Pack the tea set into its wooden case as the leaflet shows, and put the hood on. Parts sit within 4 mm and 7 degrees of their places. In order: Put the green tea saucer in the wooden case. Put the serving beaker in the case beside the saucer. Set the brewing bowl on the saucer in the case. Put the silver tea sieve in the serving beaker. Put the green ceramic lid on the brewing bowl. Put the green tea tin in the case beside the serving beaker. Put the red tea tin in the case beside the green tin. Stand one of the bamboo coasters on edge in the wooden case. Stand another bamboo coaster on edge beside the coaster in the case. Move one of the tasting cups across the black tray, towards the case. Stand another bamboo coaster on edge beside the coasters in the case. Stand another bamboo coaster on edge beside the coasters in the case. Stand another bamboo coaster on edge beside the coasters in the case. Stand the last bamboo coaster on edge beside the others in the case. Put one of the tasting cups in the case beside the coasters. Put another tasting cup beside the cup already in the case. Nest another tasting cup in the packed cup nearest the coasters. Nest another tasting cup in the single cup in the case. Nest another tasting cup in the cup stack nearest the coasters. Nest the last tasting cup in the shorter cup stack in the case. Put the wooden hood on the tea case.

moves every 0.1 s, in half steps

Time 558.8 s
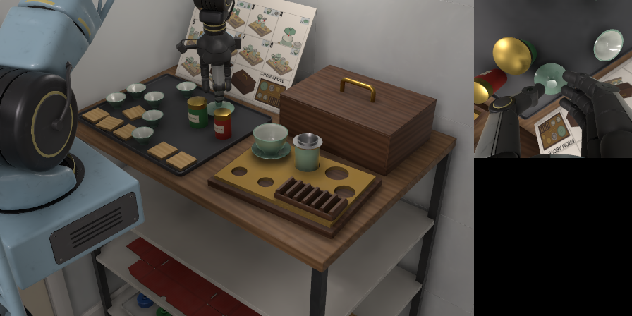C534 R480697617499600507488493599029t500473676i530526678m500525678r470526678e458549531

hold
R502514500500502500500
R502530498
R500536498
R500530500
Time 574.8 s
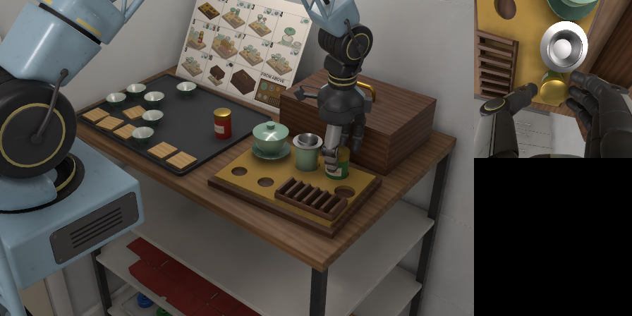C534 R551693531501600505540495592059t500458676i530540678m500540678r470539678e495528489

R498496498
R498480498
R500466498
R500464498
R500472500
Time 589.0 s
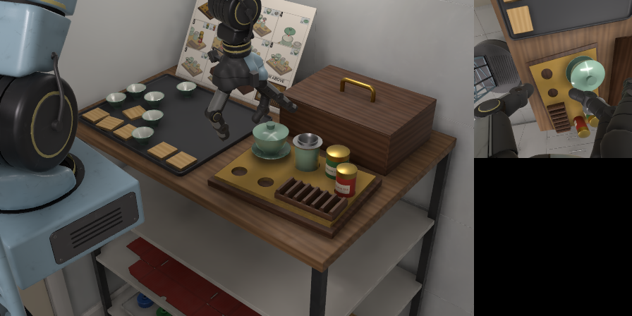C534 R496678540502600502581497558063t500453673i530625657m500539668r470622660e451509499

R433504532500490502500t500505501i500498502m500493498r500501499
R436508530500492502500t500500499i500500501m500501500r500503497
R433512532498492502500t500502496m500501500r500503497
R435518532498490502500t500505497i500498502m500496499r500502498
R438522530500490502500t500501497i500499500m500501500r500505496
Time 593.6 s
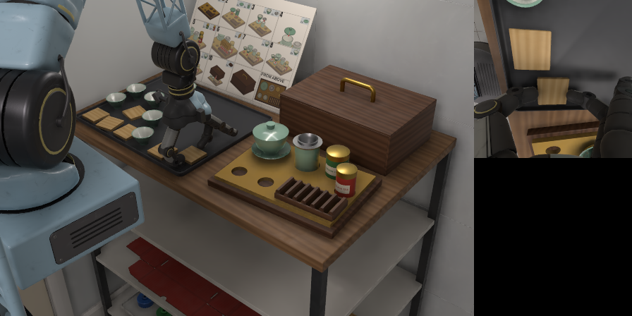C534 R465711560505600506568492573048t500462660i530620661m500534660r470621660e443532524

R500494500t500504499i500499501r500498502
R500490500t500505497i500499500m500493498r500497502
R500482498i500498501m500492498r500496503
R500472498i500497502m500493498r500496503
R502460498500504500500t500504498i500493505m500493498
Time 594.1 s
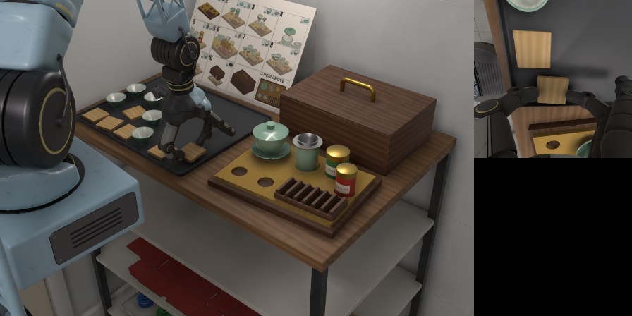C534 R465708560505600506568492573046t500463660i530616664m500532660r470614666e442529522

R504444499500510500500t500505497i500492505m500492497r500501499
R515424494500520500500t500506497i500493505m500491497r500501499
R528412484498528502500i500493504m500490497r500501499e459444456
R548416472498534502500t500507497i500493504m500489496r500502499
R563430466498536502500t500508497r500502499
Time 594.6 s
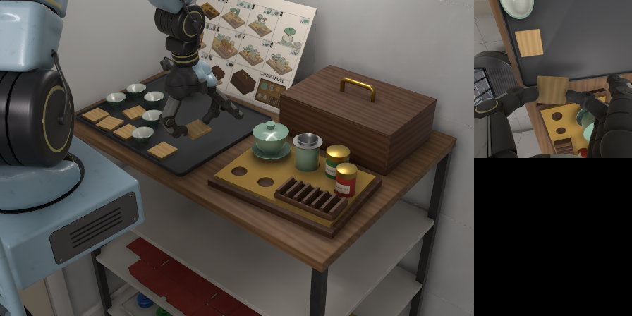C534 R471689557505600505581493559046t500463660i530605671m500532660r470609670e435516512

R574448461498536502500i500494503m500488496r500501499
R580462458498536502500i500494503r500499501
R580474456498536502500i500494503r500499501
R582482456498536502500
R582488456498536502500
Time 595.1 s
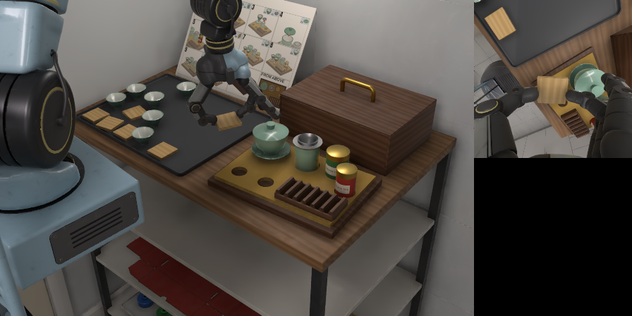C534 R492679547504600502595495529046t500463660i530597675m500532661r470608670e440512506

R580494456498536502500
R580498456500536502500
R578500456500536502500i500498501r500501499
R582498456500536502500
R580498456500536502500e536518505
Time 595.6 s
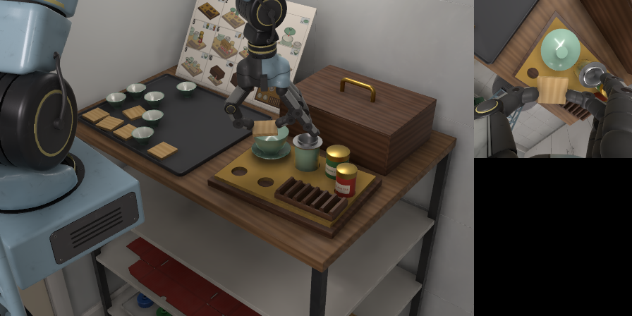C534 R513678536502600500600498497046t500463660i530595676m500532661r470605672e451514505

R583500454500536500500
R583502454500536500500
R585500453500536500500
R587500453500536500500
R589502451500534502500
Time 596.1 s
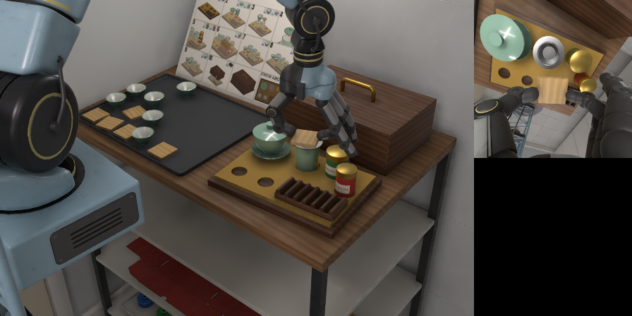C534 R535678524501600500593499464046t500463660i530595676m500532661r470604673e463520506

R589506451502534502500
R582518456502530500500
R565530464500526500500
R539538479500518500500
R517538490500510498500
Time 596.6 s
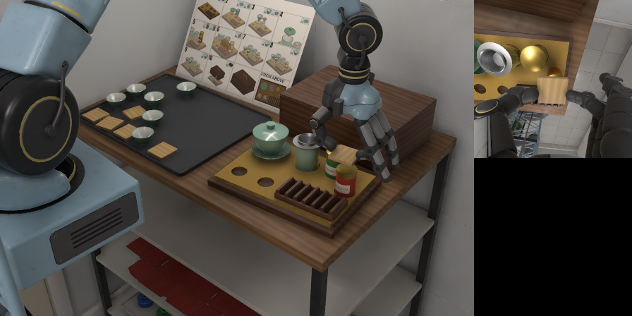C534 R554684514499600500581501442046t500463660i530595676m500532661r470604673e477529506

R504522499
R498508500500502498500
hold
hold
R502508498
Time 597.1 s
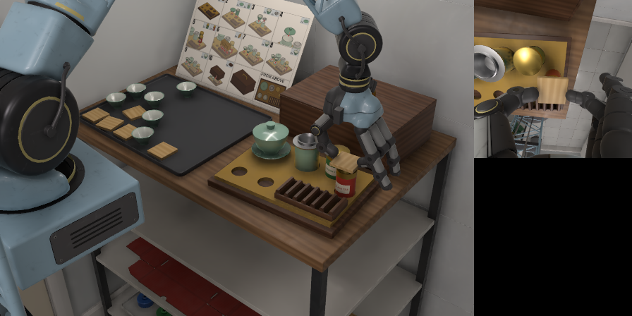C534 R554687514500600500580500440046t500463660i530595676m500532661r470604673e478530507

R502516498500500502500e507514509
R500514498
hold
hold
hold
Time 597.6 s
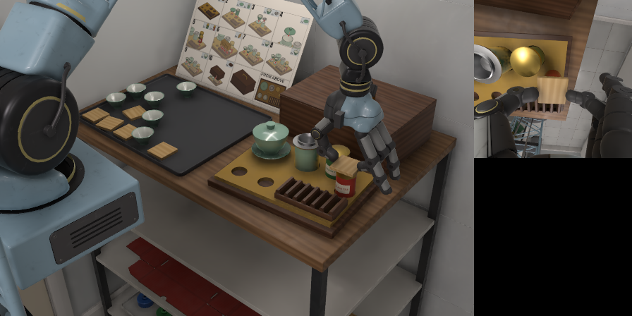C534 R554689514499600500580501440046t500463660i530595676m500532661r470604673e479532508

R500498500t500506498m500491497r500503498
R500496500t500502499m500497499r500501499
R500492500t500500501m500501500r500501500
R500490500t500499500
R500486500t500499501m500502500
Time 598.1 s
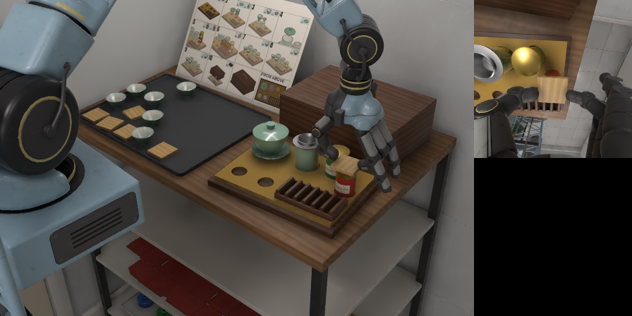C534 R554688514499600500580501440047t500463660i530595676m500533661r470602674e479531508

R500482500t500497505i500510495m500505504r500508495
R500476500t500493510i500517491m500508509r500514491
R500470500t500491513i500520488m500506510r500516489
R500468500t500494508i500516489m500506509r500511491
R500472500t500496504i500513490m500503505r500509492
